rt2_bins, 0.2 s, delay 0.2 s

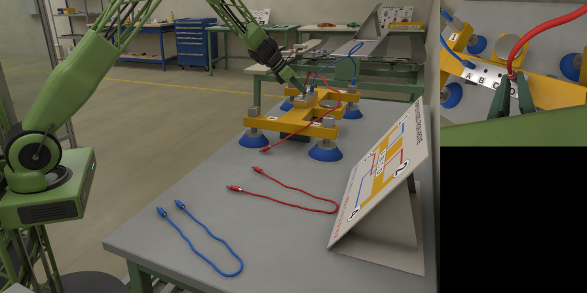R 1016 228 174, 69 -14 -71, -20 -98 0, 14. Base. Camera 413 -1002 533, 18 90 -40, 98 -21 -4

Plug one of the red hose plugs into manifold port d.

0 128 128 122 128 128 128 254 128 128 128
